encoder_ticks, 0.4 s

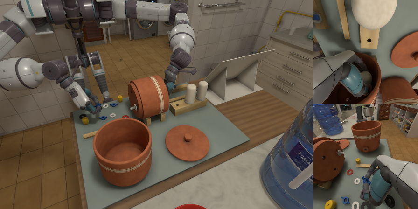R joints 82 47 -68 120 51 -64 92, 656 -17 83, -13 57 -81, 97 -11 -23, 8, tips 24 37 132, 27 75 135, 9 56 79. L joints 112 64 -101 96 126 -46 140, 776 249 121, 49 -86 -17, 30 -2 95, 42, tips 22 -27 153, 30 -88 154, 6 -89 154. Torso joints 463. Base. Camera 1372 -52 656, -68 35 -64, 44 90 2
2981,2585,1278,3415,2628,1315,3090,8,24,37,132,27,75,135,9,56,79,3319,2776,893,3142,3486,1525,3643,42,22,-27,153,30,-88,154,6,-89,154,463,0,0,2048

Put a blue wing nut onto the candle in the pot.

2920,2567,1337,3352,2695,1442,3144,0,25,42,130,27,70,132,9,56,79,3317,2776,894,3141,3488,1525,3641,27,24,-56,145,28,-69,149,7,-79,151,463,0,0,2048
